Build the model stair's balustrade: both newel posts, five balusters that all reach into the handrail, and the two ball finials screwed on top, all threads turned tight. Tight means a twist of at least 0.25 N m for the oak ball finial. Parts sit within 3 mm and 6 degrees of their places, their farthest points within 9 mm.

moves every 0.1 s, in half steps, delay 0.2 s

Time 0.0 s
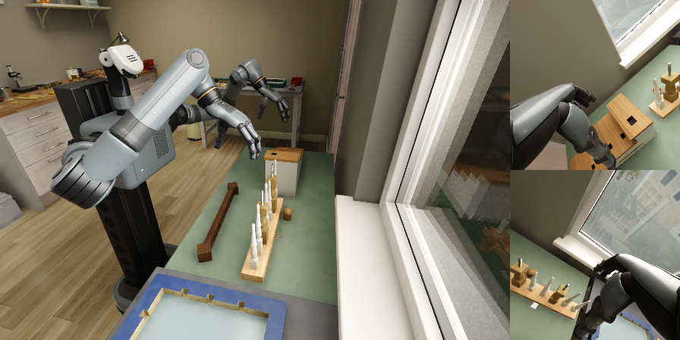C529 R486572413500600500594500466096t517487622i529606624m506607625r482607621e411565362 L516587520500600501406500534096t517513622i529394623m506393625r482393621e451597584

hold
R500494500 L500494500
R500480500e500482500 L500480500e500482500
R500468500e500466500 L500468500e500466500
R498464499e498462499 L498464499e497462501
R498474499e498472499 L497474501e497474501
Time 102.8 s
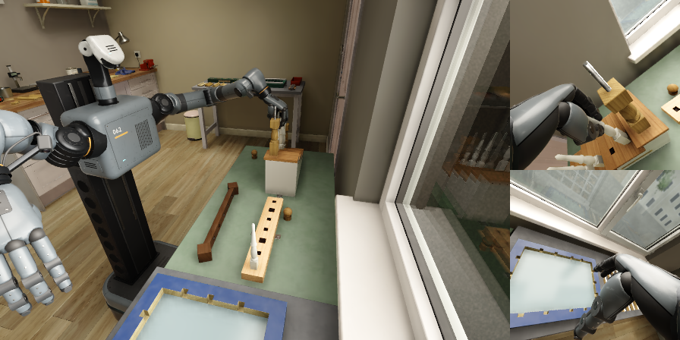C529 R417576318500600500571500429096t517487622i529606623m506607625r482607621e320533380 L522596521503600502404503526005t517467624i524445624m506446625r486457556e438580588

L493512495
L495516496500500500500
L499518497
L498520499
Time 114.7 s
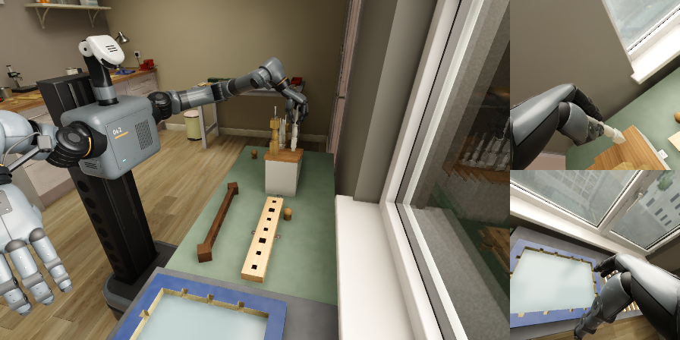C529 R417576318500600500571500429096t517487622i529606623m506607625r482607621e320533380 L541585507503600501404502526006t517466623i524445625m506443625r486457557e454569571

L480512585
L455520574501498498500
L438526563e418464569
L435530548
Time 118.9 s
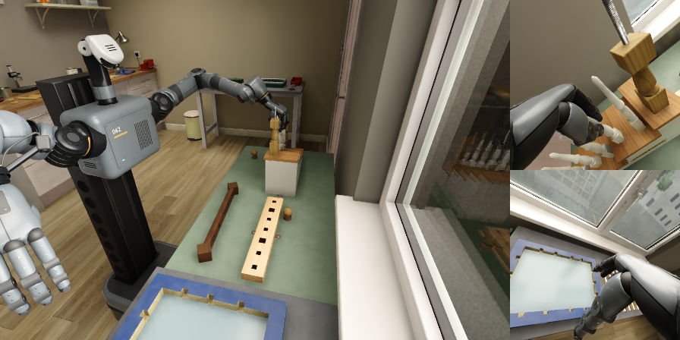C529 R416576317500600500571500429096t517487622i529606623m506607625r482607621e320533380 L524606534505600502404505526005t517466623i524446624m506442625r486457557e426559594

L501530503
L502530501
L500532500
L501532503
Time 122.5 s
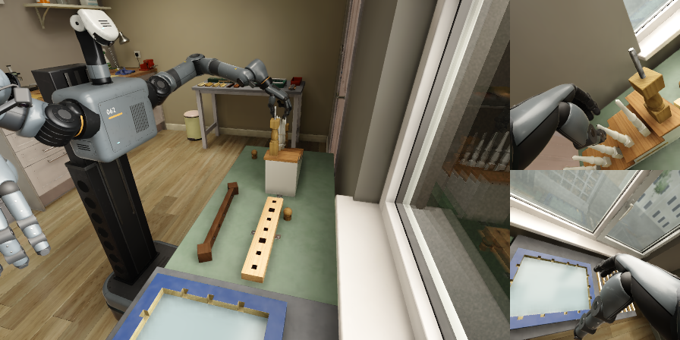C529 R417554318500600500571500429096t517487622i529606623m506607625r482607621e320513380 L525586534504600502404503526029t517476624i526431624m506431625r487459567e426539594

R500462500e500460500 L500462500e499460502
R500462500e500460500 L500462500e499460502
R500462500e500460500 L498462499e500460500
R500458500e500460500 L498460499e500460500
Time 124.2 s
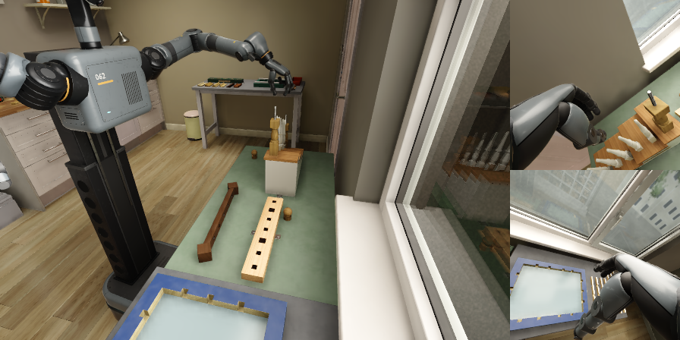C529 R417532318500600500571500429096t517487622i529606623m506607625r482607621e320488380 L525564534504600502404503526029t517476624i526431624m506431625r487459567e426514594

R529528530500494500500t500511501i499489501m500488500r501488500 L491496474496516500500t500514500i501486500m500486500
R541540542500492500500t500511501i499488500m500488500r501488500 L487494464495524502500t500517500i502483500m500483500
R551552553500492500500t500511500i499489500m500488500r501488500 L483492453495530502500t500514500i501487500m500486500
R559558560500490500500t500503500i500498500m500499500r501494500 L481492448495532502500i501492500
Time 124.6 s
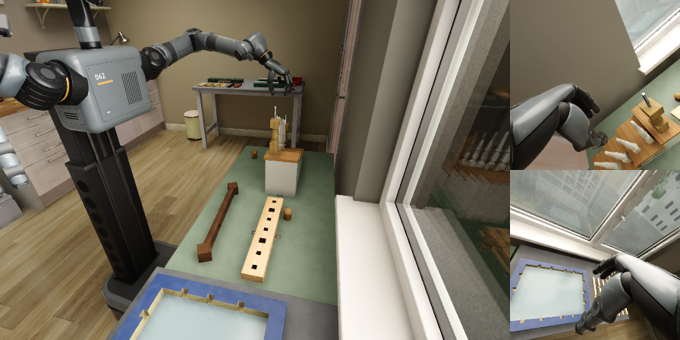C529 R421536322500600500572500431083t517497624i528595625m506597625r483596621e322488379 L523563530504600499406504534050t517486624i527420625m506420625r487459567e426514594

R563560562500490500500t500517500i499492500m500496500r500495500 L482492446494534504500
R561560561500490500500t500503500i500496500m500496500 L480490446492534503500
R560560563500490500500t500503500 L480490446493534501500
R560558563501490498500t500505500i500496500r500499500 L480492446492534503500
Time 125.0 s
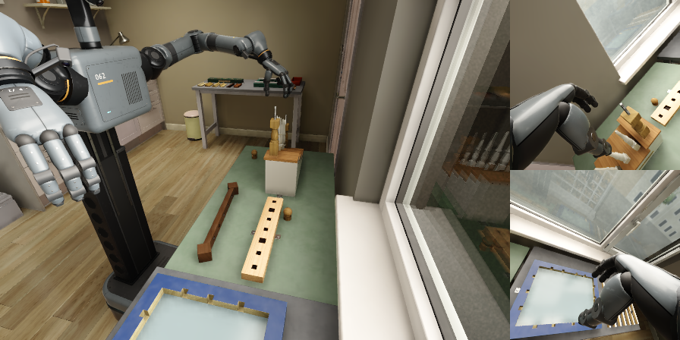C529 R434548335500600499577500436062t517509624i527586625m506590625r484587621e327494372 L519561519501600495417504556072t517497624i528409625m506409625r487459567e429517593

R563558562501490498500t501519497i499489499m500495499 L480490446492536503500
R563560562501490498500t500498500i500501500m500499500 L480490446492536503500
R561560561500490500500 L482492446494534504500
R560560563500488500500e563594471 L483492445493534501500
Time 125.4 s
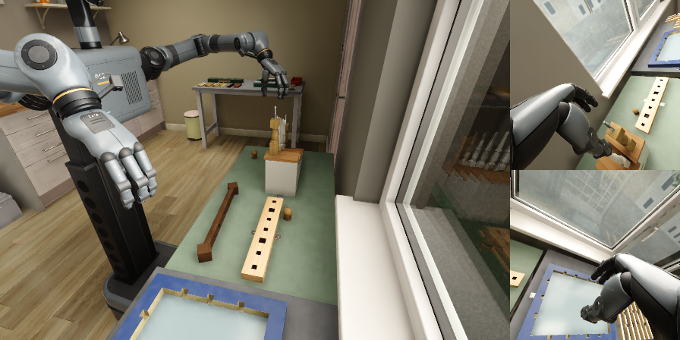C529 R447561348500600500581500442044t517520623i526578624m506584624r484586621e337512360 L514559507497599489435506575073t517498624i528409625m506408625r487459567e435522590

R554560567500488500500 L480492446493534501500
R546560570501490498500 L479492447492534503500
R535562574501490498500 L479492447492534503500
R528564575500490500500 L480490446494534504500
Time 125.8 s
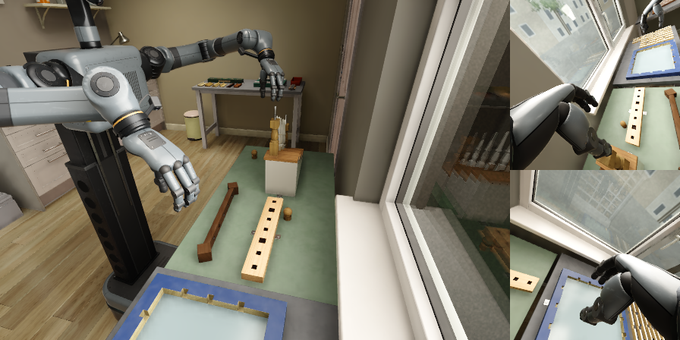C529 R460575362499600500586500449060t517508624i527585625m506585625r484586621e350531355 L510558495492599486456509589073t517498624i528409625m506408625r487459567e442528585

R521566577500490500500 L482492451495530502500
R519566578501490498500 L485494459495526502500
R513566582501490498500 L489494471496518500500
R507564584500490500500 L493496482497512501500
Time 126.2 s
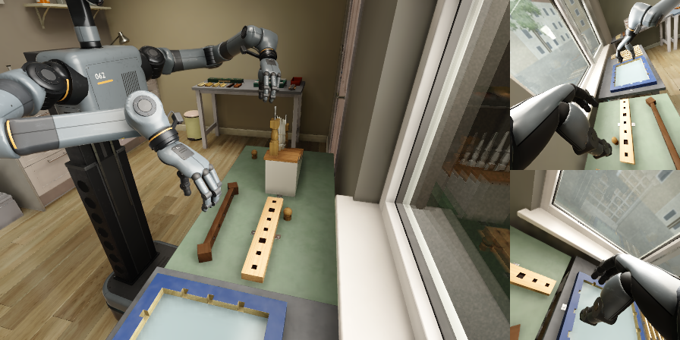C529 R466589379500600500589500455060t517508624i527585625m506585625r484586621e359544357 L505556484487598484478513597073t517498624i528409625m506408625r487459567e449533577

R501564583500490500500e530548517
R497564583502490501500e525544517
R492564584502490501500 L500498500
R488564582500490500500
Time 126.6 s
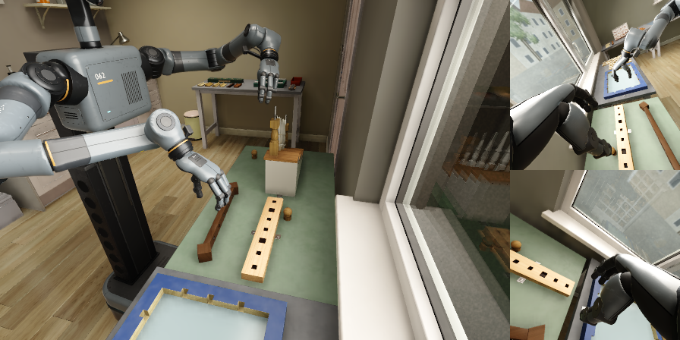C529 R468605399500600500593500463060t517508624i527585625m506585625r484586621e366555361 L504556481484597484485514598073t517498624i528409625m506408625r487459567e451534574

R486564583500490500500
R488564584501490498500
R490564583501490498500
R490564583502490501500e523544536
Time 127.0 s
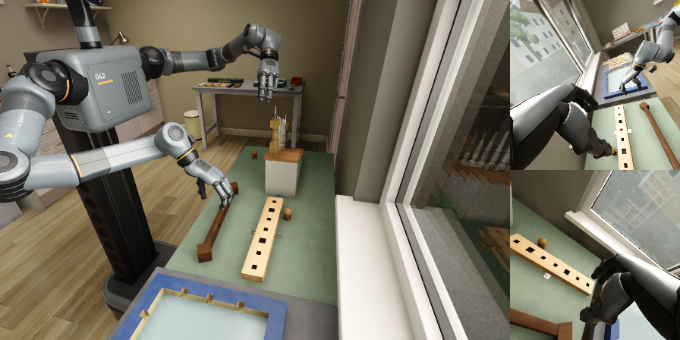C529 R466617415500600500595500469060t517508624i527585625m506585625r484586621e371566367 L504555481485597484485514598073t517498624i528409625m506408625r487459567e451534574

R488562582502490501500e525540539
R488562582500490500500e521542542
R488568578500490500500e518542545
R490570568500492500500e514538543
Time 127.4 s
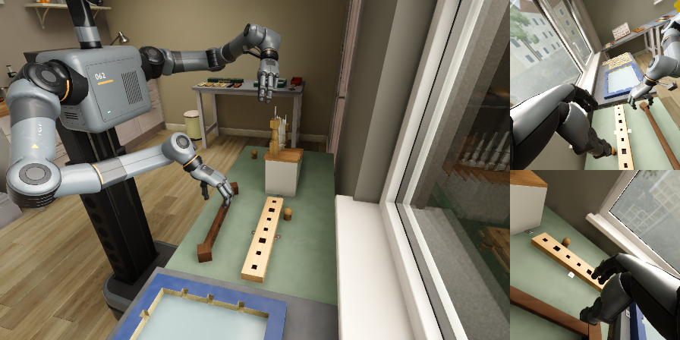C529 R464630433500600500597500477060t517508624i527585625m506585625r484586621e376576375 L504555481485597484485514598073t517498624i528409625m506408625r487459567e451534574

R494568550501494498500e508532536
R496562533
R497548516
R498532504
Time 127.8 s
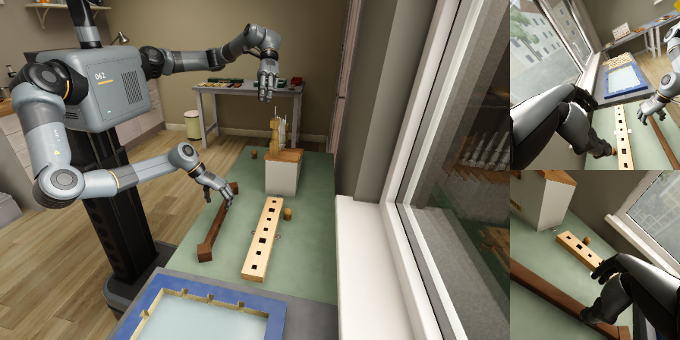C529 R462645447500600500598500482060t517508624i527585625m506585625r484586621e378583384 L504555481485597484485514598073t517498624i528409625m506408625r487459567e451534574

R498516499
R498506499
hold
hold
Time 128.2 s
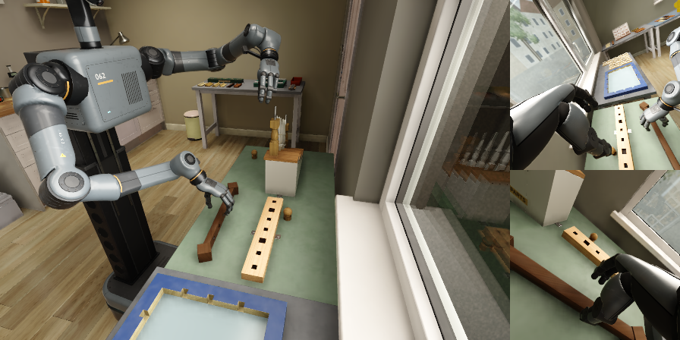C529 R462651448501600500598499482060t517508624i527585625m506585625r484586621e377585385 L504555481485597484485514598073t517498624i528409625m506408625r487459567e451534574

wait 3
Lt500501500i500499500
Lt500504500i500495500m500498500r500501505
Lt500509499i501491500m500492500r500499524
Lt500512499i501488499m500488500r499473549
Lt500511498m500487500r496446549
